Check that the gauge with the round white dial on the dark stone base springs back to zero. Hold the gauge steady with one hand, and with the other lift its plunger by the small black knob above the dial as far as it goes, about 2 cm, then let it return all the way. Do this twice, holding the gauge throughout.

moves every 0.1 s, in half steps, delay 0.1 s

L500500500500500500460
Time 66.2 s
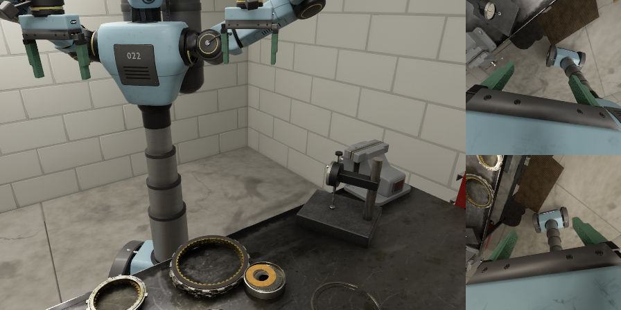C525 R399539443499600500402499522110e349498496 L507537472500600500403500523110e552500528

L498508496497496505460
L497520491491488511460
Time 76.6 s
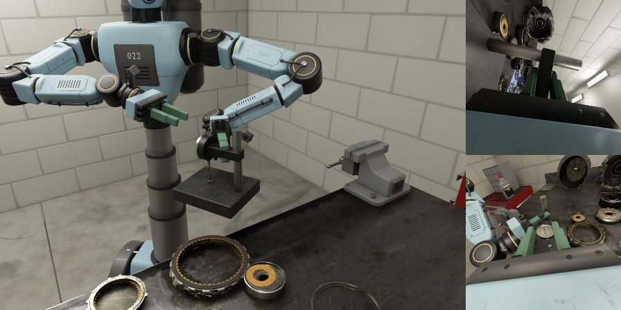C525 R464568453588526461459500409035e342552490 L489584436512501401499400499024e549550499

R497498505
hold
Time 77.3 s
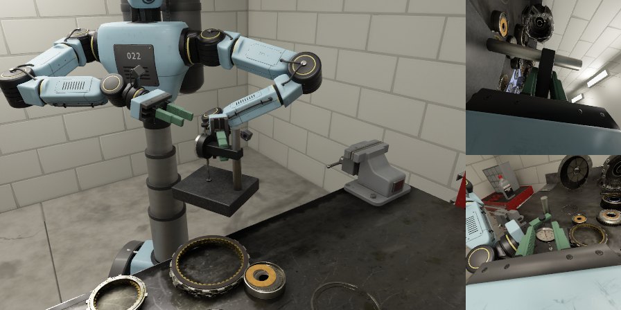C525 R469569451588526461460500408035e347554489 L489584436512501401499400499024e549550499

R540506486
R528506490 L494480501497502505500
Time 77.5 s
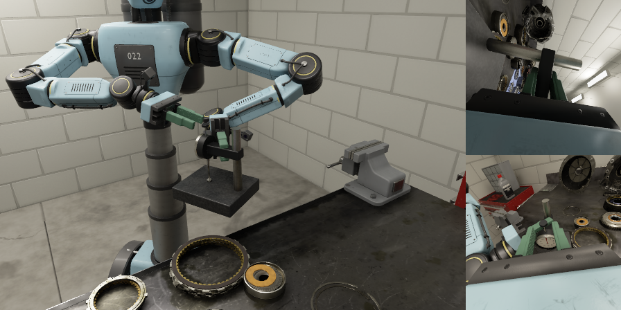C525 R476570449588526461460499408035e354554488 L489584436512501401499400499024e549550499

R521506494
R515504496
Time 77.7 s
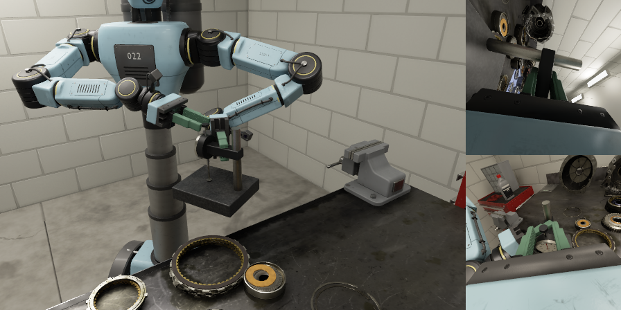C525 R479571447588526461460499408035e358554488 L489584436511501401499400499024e549550500

R507500500
hold
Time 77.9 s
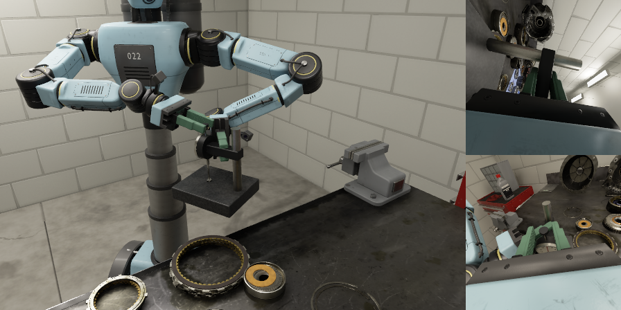C525 R481571446588526461460499408035e360554488 L489584436511501401499400499024e549550500

hold
R498496503500500500479
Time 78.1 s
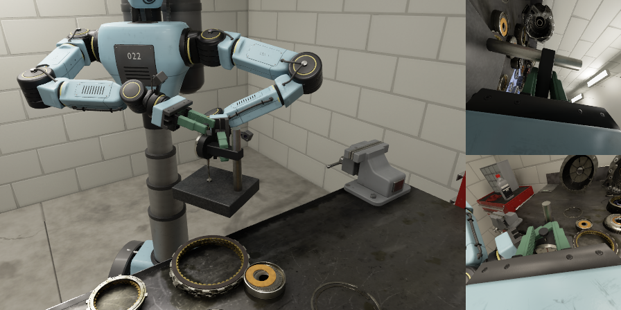C525 R481571446588526461460499408035e361554488 L489584436511501401499400499024e549550500

L496480502
hold
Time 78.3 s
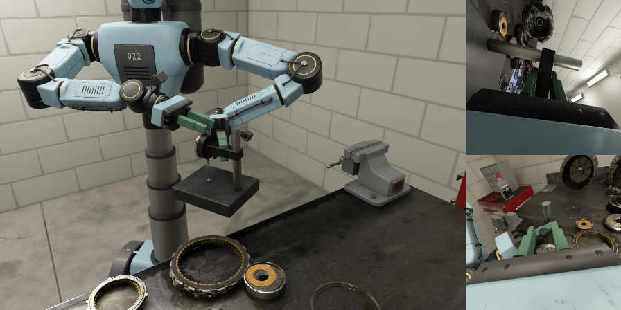C525 R481571446588526461460499408025e361554487 L489584436511501401499400499024e549550500

hold
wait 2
R497490505
